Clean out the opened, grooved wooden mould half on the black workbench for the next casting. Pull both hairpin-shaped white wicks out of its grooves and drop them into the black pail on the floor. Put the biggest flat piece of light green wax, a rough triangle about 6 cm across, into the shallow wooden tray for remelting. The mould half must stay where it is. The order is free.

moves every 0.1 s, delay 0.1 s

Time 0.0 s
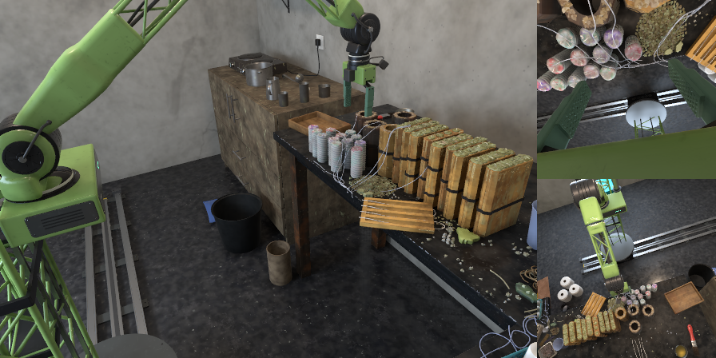C529 R565612549500600500539500408104e478482514

hold
B500500495
B500500481
B500500464
B500500449
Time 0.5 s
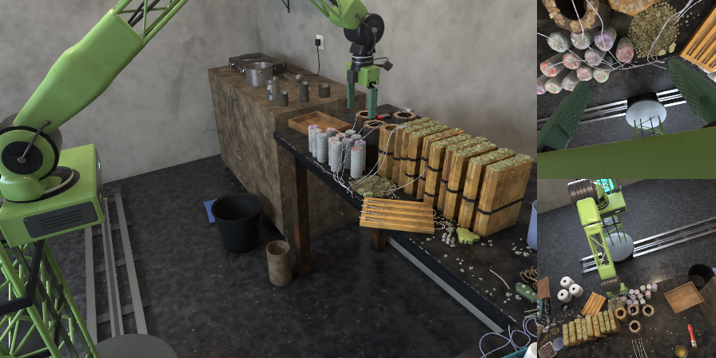C529 R570612537500600500534500406104e481482506

B500500439
B500500435
B500500438
B500500446
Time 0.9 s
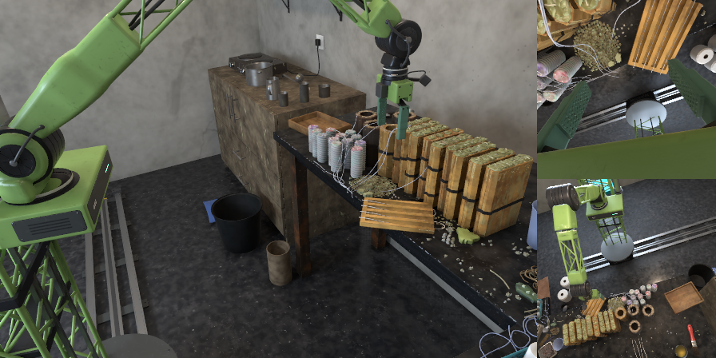C529 R581612492500600500516500401104e488482478

B500500460
B500500477
hold
hold
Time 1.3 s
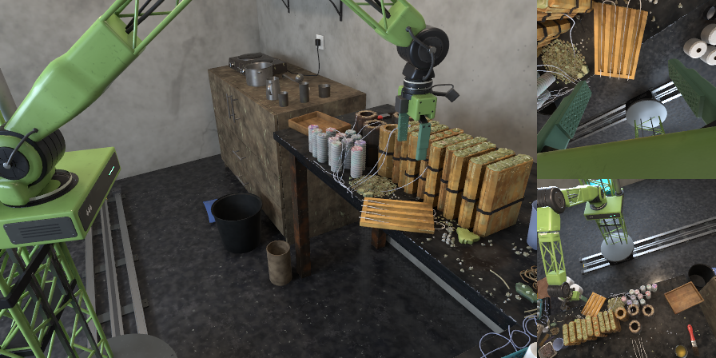C529 R583612472500600500508500400104e489482466

hold
hold
hold
R507510494501497497473
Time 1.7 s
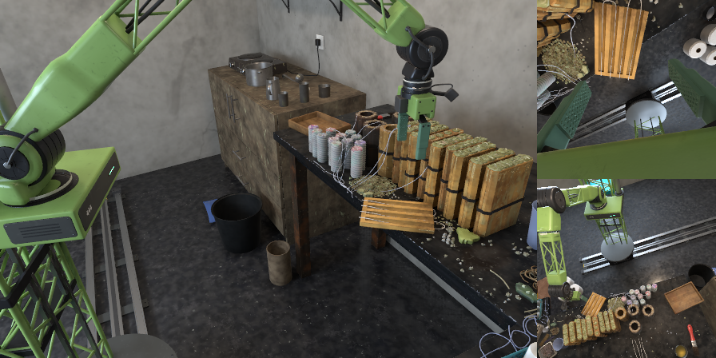C529 R583612472500600500509500400104e489482466

R515520486501494494500
R521529479502493492500
R524532477502491490500
R526534476502490488500
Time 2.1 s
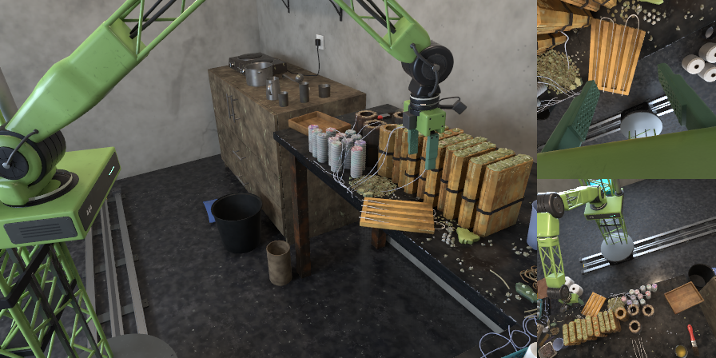C529 R591623465510599504519502402077e494488460

R526535477502490488500
R523534479502491489500
R521533479502492490500
R520534481502494492500
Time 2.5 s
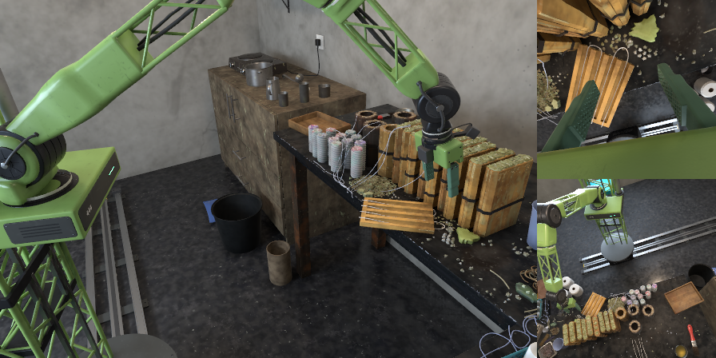C529 R602638456525596510533501405077e501499452

R519533482501495494500
R515529485501496495500
R511522489501497496500
R506512494500498497500
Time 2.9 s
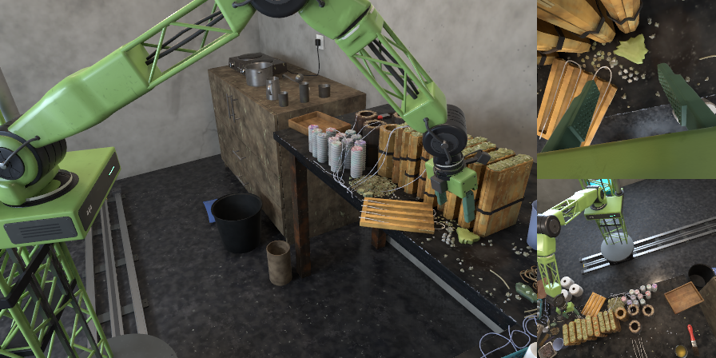C529 R609651450530594513538501408077e507510447

hold
hold
hold
R508510503500500500497
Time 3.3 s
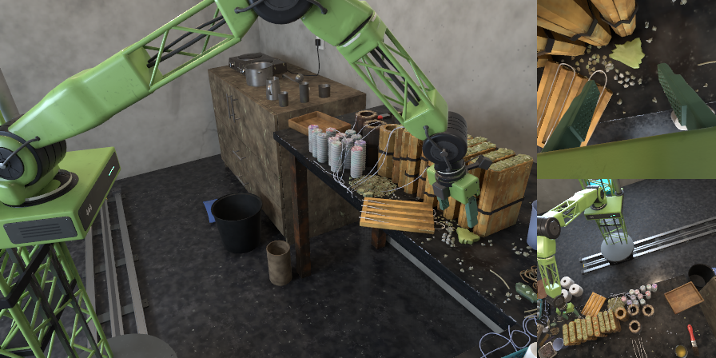C529 R609652450532594513539500408077e507511447

R515520505
R518526506
R517523505
R514520504
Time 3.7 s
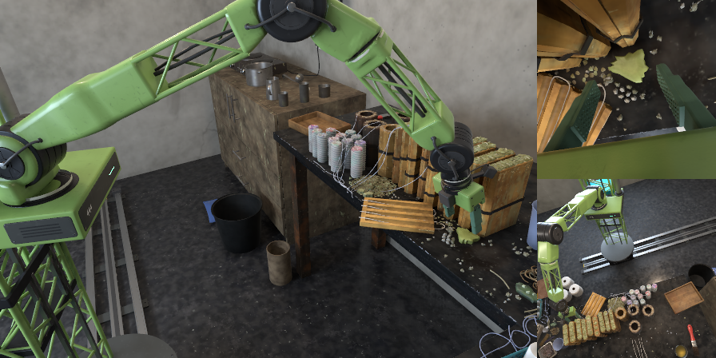C529 R616661452531594513539500408074e512522448

R510519504
R506516503
R504514502
R502510501
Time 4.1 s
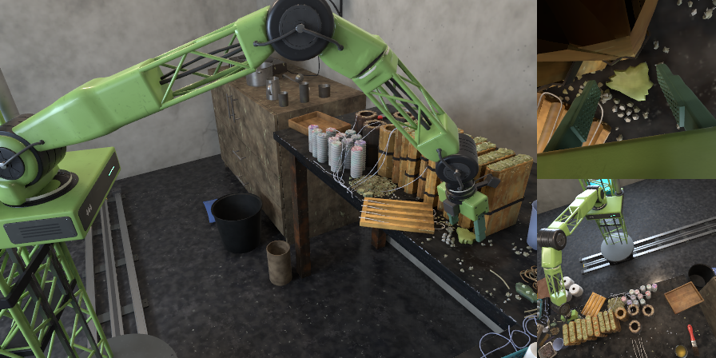C529 R619668453531594513539500408074e515530449

hold
hold
hold
R500500500500500500460
R500500500500500500460
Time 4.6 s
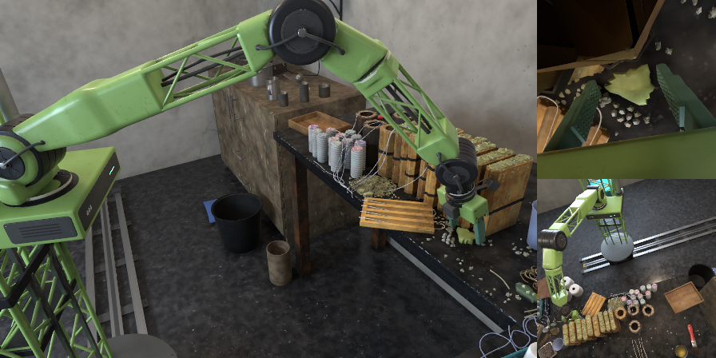C529 R619669453532594513539500408074e515530449

R500500500500500500460
R500500500500500500460
R500500500500500500490
R501500500500500500490
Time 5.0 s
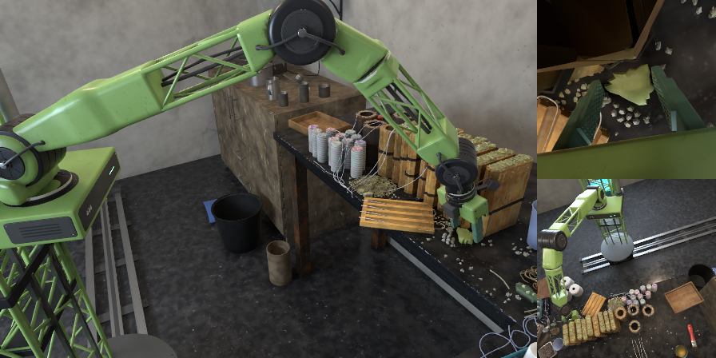C529 R619669453532594513539500408061e515530449

R500498499500500500490
R496488498
R491477498
R487471499
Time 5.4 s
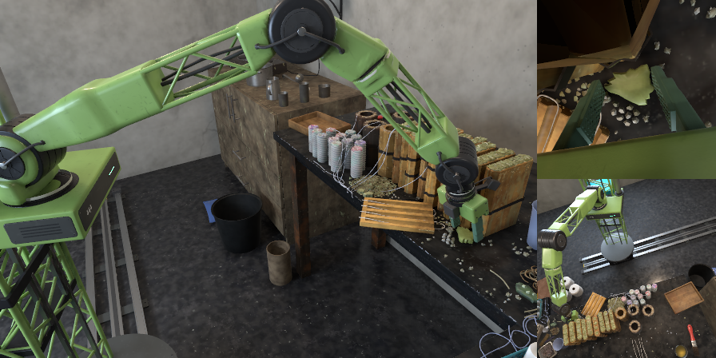C529 R618666453532594513539500408061e513526449

R484471500
R477471503
R470468506
R465464510
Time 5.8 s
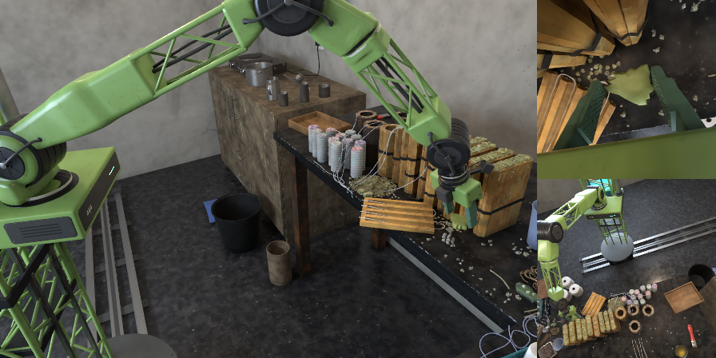C529 R610653453532594513539500408061e507510449

R463463513
R462465519
R464468527
R467474536
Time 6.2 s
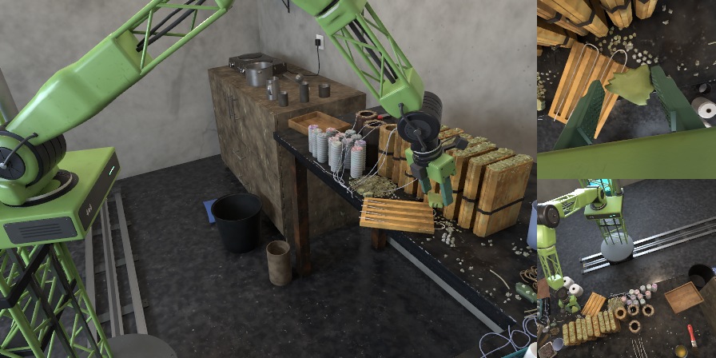C529 R594638459532594513539500408061e495490454

R472480543
R477487549
R481490552
R482492553
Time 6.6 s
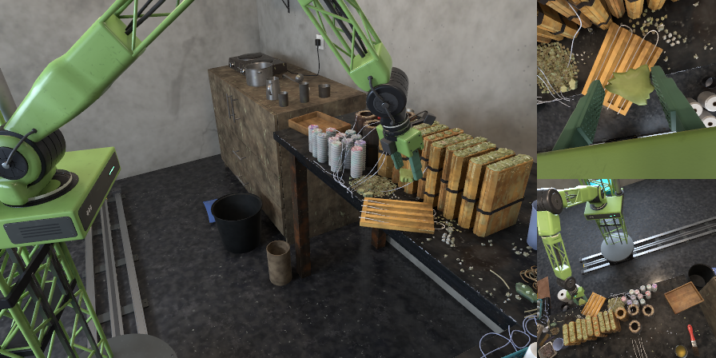C529 R582630478532594513539500408061e488480467

R483492553
R483493553501499501500
R483493553
R483493553
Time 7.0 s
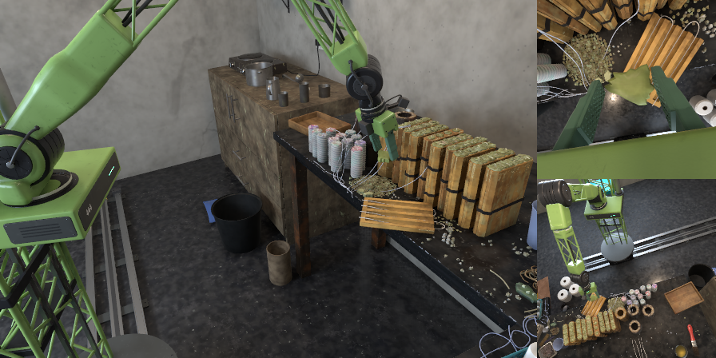C529 R573627500531594514540500408061e483476481

R482492553
R483492553
R484493551
R485494545
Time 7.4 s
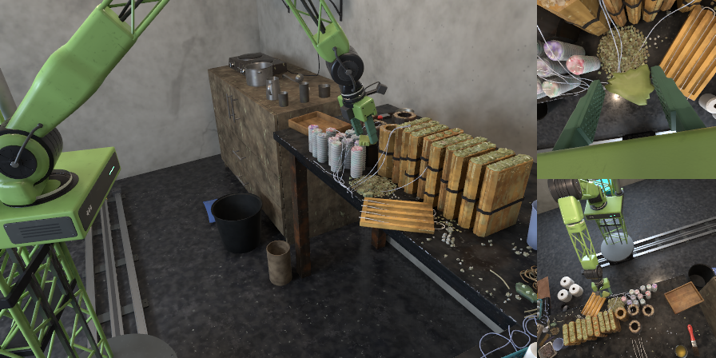C529 R565623523531594514540500408061e476472496

R488495536
R493497521
hold
hold
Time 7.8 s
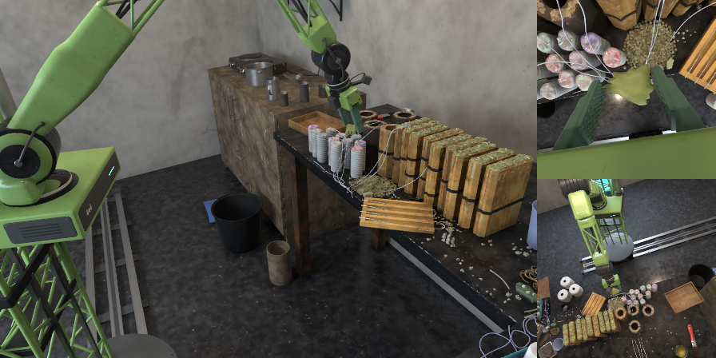C529 R560622535531594514540500408061e473471502

hold
B500500502
B500500509
B500500523
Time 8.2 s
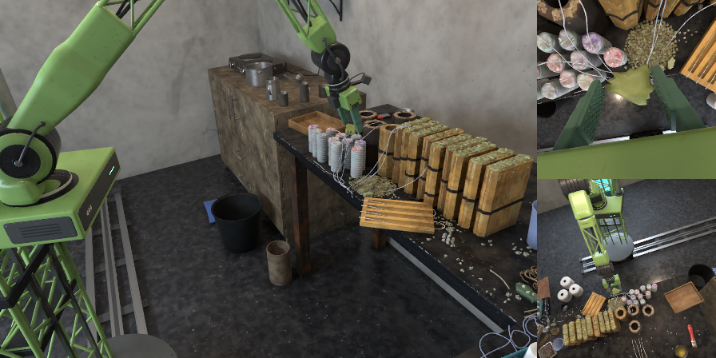C529 R560622536531594514540501409061e473471503

B500500540
B500500554
B500500564
B500500568
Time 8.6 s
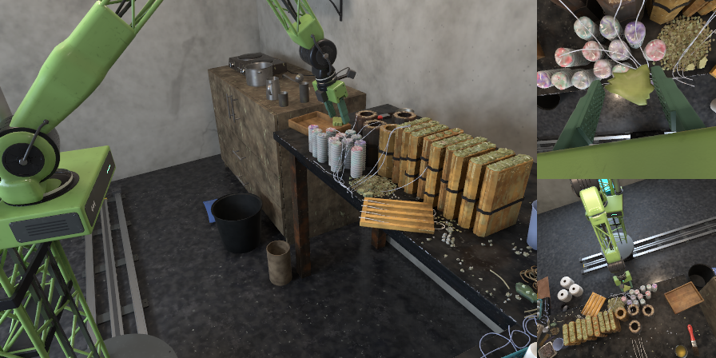C529 R547622564529594518552501414061e464471523

B500500567
R500499500 B500500562
B500500553
B500500540
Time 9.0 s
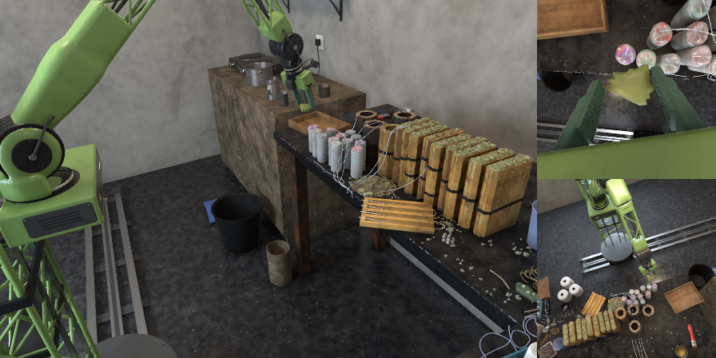C529 R522622603525594523567500426061e449471545

B500500523
hold
hold
R509506510 B500500500
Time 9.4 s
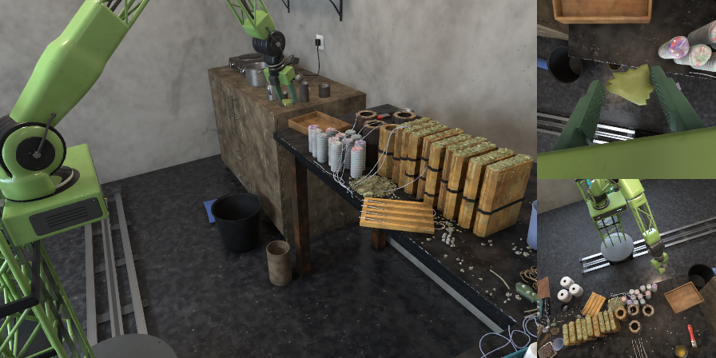C529 R513622614523594525572501430061e446471550

R517512521
R525519531
R529520534
R531520536
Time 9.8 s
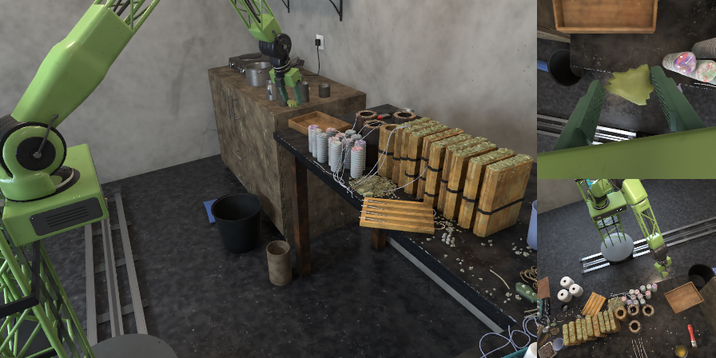C529 R521627624523594524572501430061e451483557

R531521537500500499500
R530521537
R530521536
R528522533
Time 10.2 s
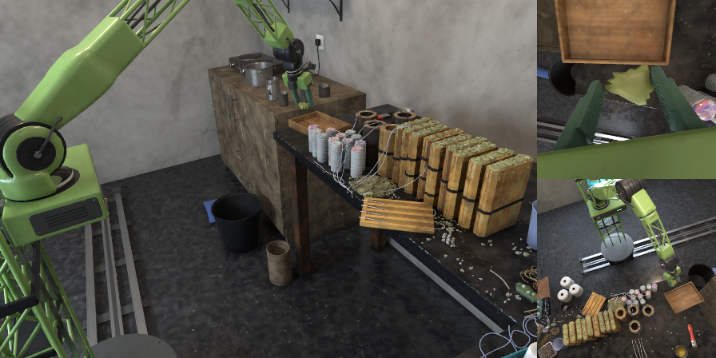C529 R533636640523594524572500430061e458501567

R524523528
R520524523
R516525520
R513527517
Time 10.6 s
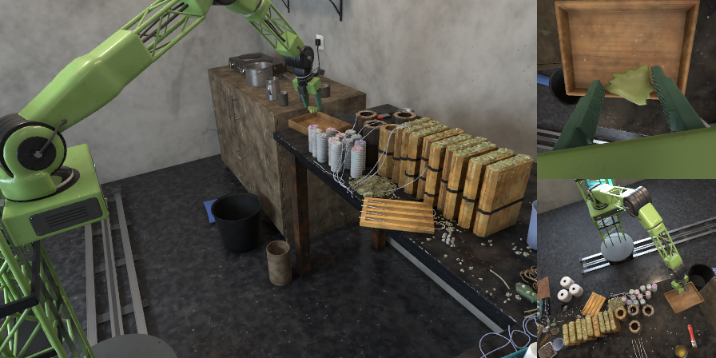C529 R542646652523594524572500430061e463517574

R511529514
R509531511
R506531509
R504528507
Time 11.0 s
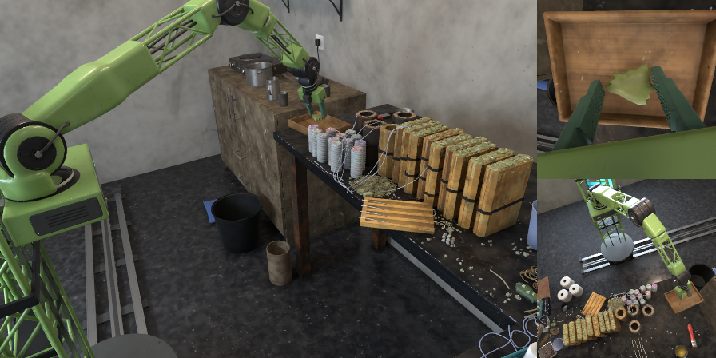C529 R546659658523594524572500430061e466532578

R503523505
R502512503
hold
hold
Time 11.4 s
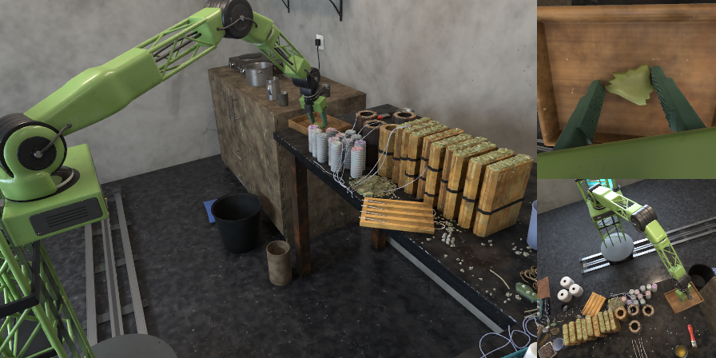C529 R547667660524594524572500430061e467537580

hold
R500500499500500500517
hold
hold
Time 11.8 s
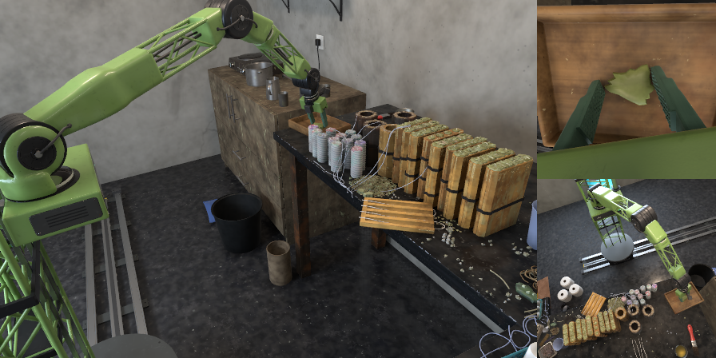C529 R547667660524594524572500430068e467537579

hold
R500497500
R498484498
R495470495
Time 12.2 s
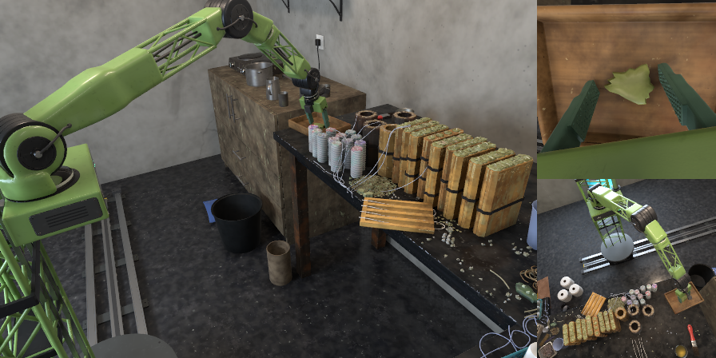C529 R547666660524594524572500430078e467535579

R491458491
R488456488
R482460481499503502500
R475466474498506503500
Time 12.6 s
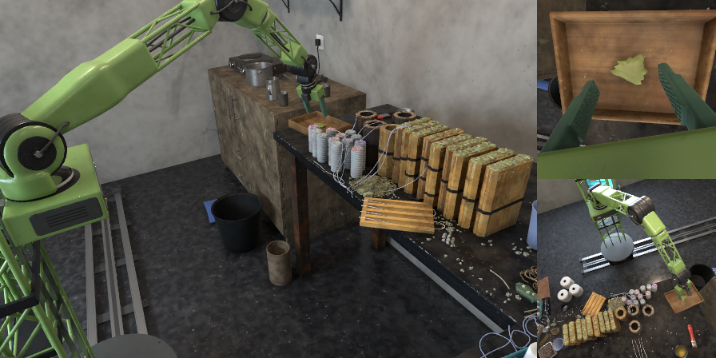C529 R543649655524594524571500430078e462516574

R468474467497508504500
R464479462496509506500
R462483459496509506500
R462484459496509506500
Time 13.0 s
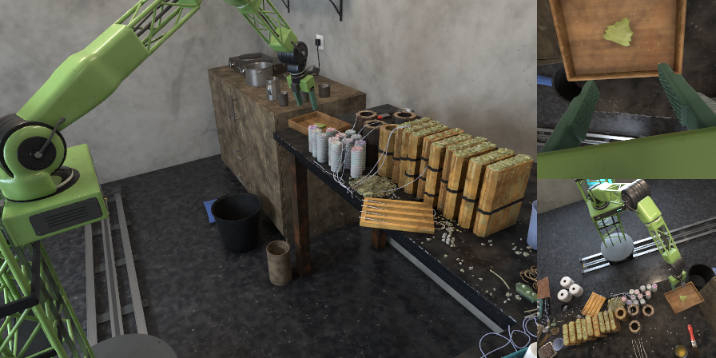C529 R530638640521596518562501422078e455497567

R463484458496509506500
R466486456496509506500
R471490452496509506500
R477492448496510506500
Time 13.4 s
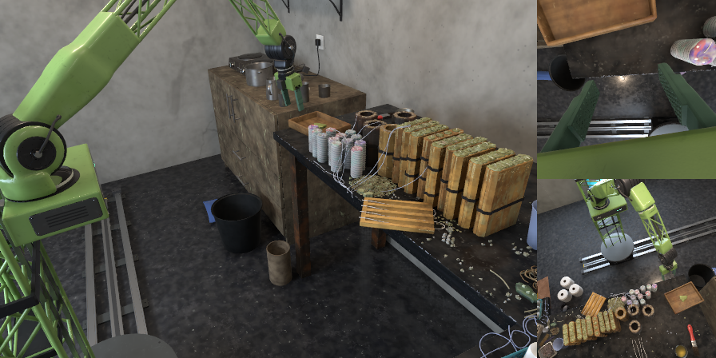C529 R516631620515598511552501414078e450482558

R486497445497511505500
R495501444498513504500
R504506444499514504500
R511508445499513503500
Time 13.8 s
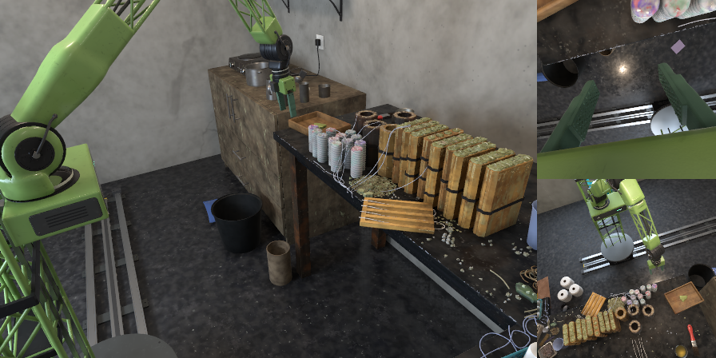C529 R512630597511599505536501407078e453475547

R515510446499512502500
R516511448499511502500
R517511448500511502500
R517511447500510502500
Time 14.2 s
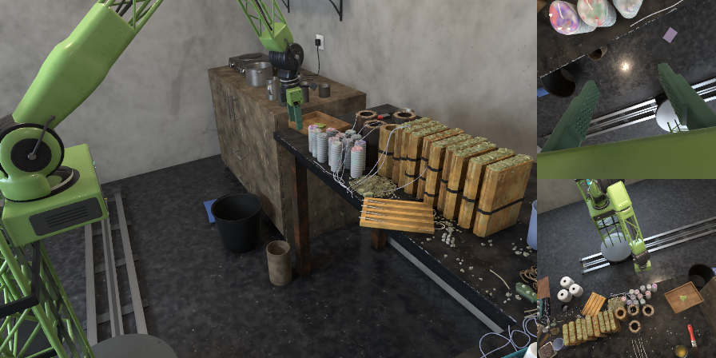C529 R519635574508600503519501402078e462476535

R517511447500510502500
R517512448499511502500
R517511448499511502500
R516511448500511501500
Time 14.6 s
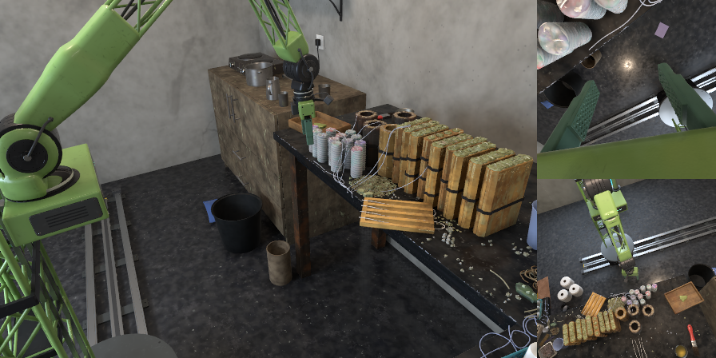C529 R528640552505600501503501400078e471478522

R517511448500511501500
R517511448500510502500
R517511448500510502500
R516511449499511502500
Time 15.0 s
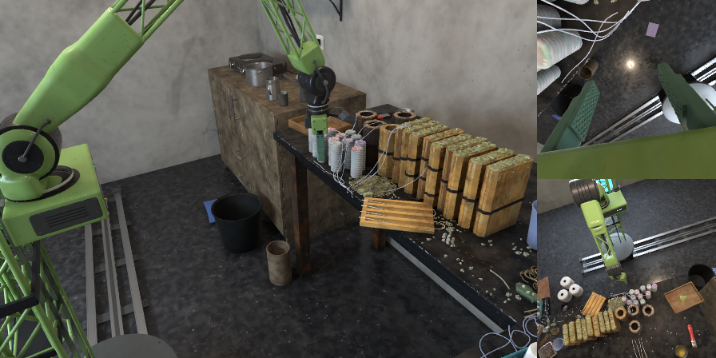C529 R536644530503600501487502401078e480481507

R516511451499513502500
R515512454500513502500
R515514457500508501500
R515516460
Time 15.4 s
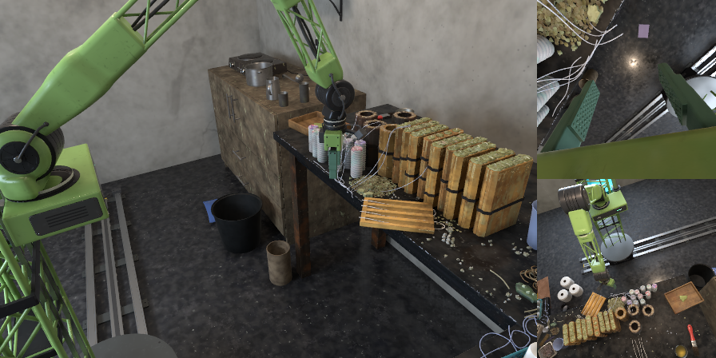C529 R543649509500600501470501405078e488487494

R515520462
R515521463
R513520468
R510517475
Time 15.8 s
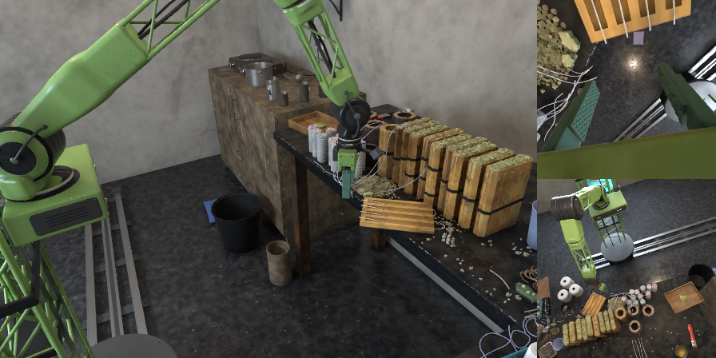C529 R551658493500600500469500405078e495495483

R506509487
R502503496
R500500500
hold
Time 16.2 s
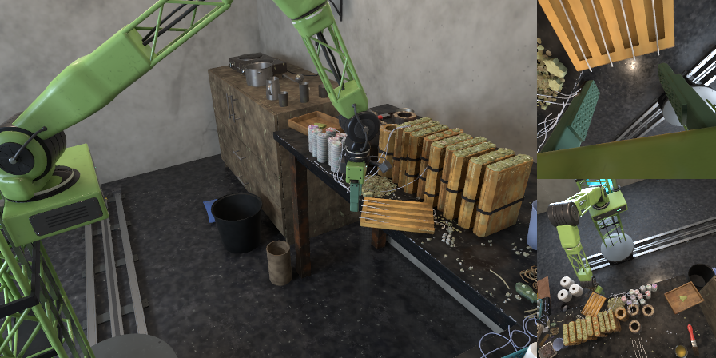C529 R553661488500600500469500405078e497497481

R500500500500501500468
hold
hold
hold
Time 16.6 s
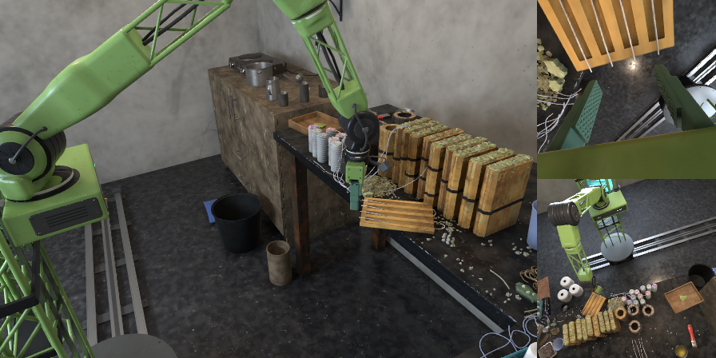C529 R553661488500600500468500405057e497497481

hold
hold
R500502500
R500511500
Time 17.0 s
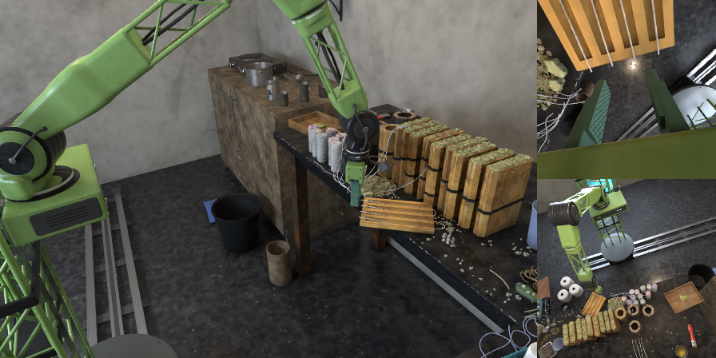C529 R553662488500600500468500405046e497497481

R501520499
R502521499
R502515499
R503509499
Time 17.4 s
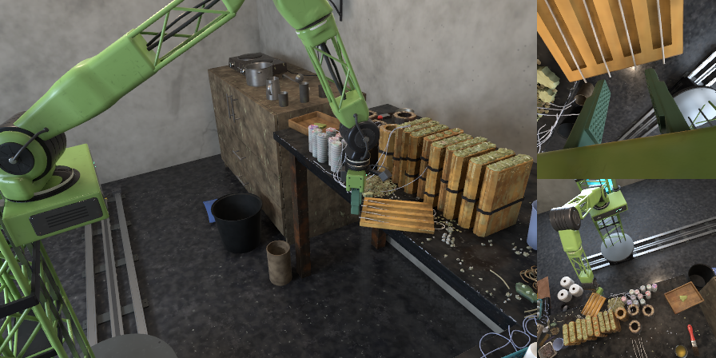C529 R553669488500600500468500405046e501503481

R504506499
R503504499
hold
hold
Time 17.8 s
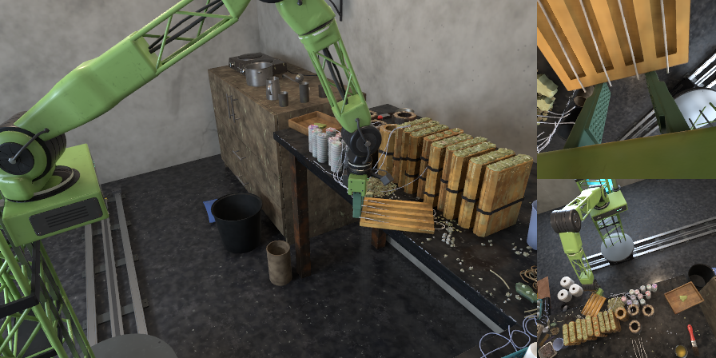C529 R555671488500600500468500405046e502505481

hold
hold
hold
R500500500499500500460
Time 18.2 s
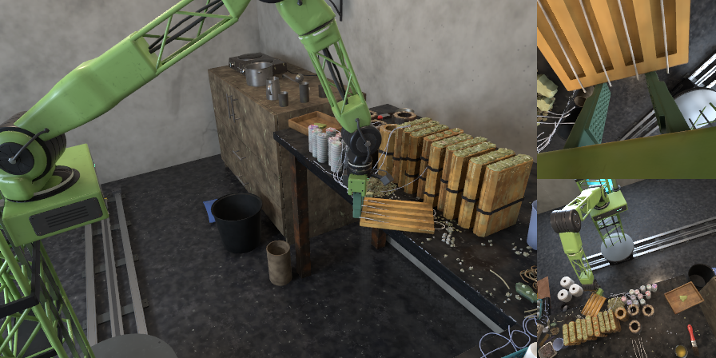C529 R555671488500600500468500405046e502505481

R500500500499500500460
R500500500500500500460
R500500500500500500464
hold
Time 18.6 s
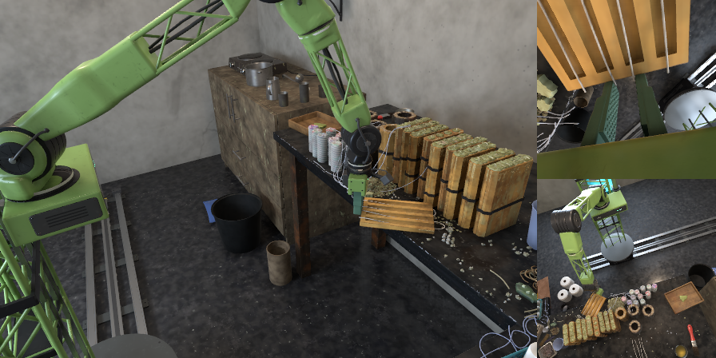C529 R555671488500600500468500405009e502505481

hold
R500497500
R501486500
R503474500
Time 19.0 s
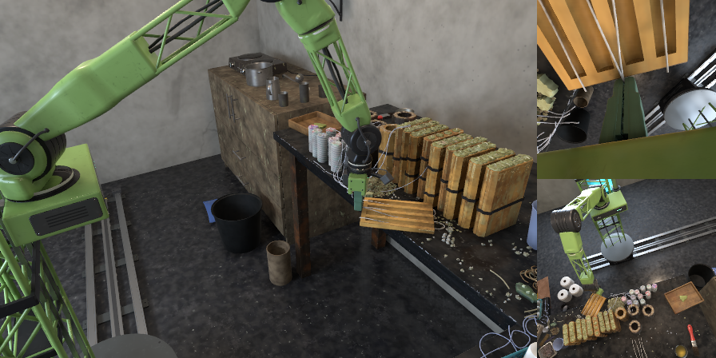C529 R555669488500600499468499405000e501503481

R506467501
R509465501
R512462502
R514458501
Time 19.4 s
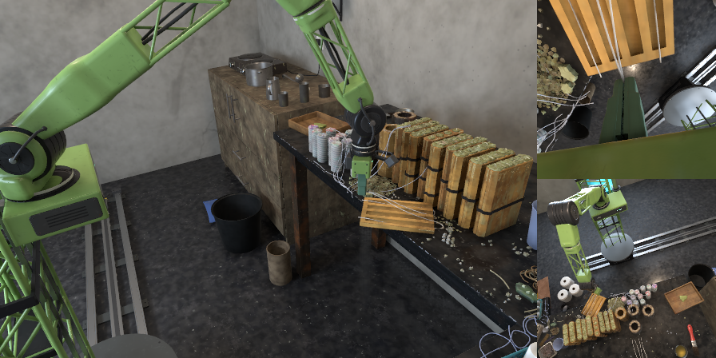C529 R558653488500600499468499405000e495494481

R512455501
R508453501
R503450501
R498450501
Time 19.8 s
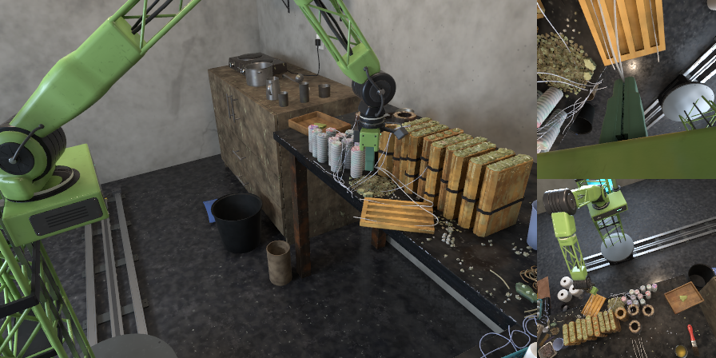C529 R562633489500600499468500405000e487482480

R488452500
R477457499
R464467499
R455478499
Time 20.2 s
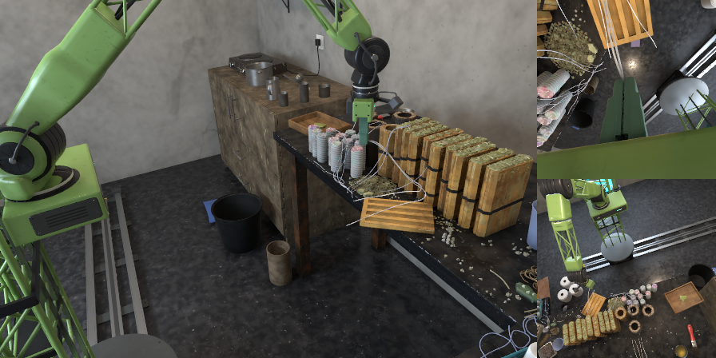C529 R553615488501600499468500405000e474467479

R450487499
R449493499
R448495499
R448496499
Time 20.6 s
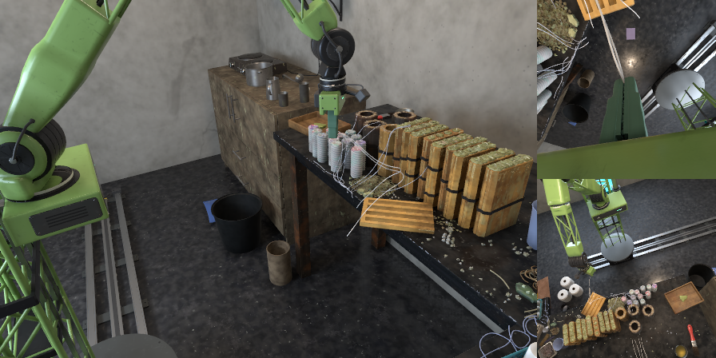C529 R531611487501600499468500405000e462455478

R448495498
R451495498
R459496499
R470497500
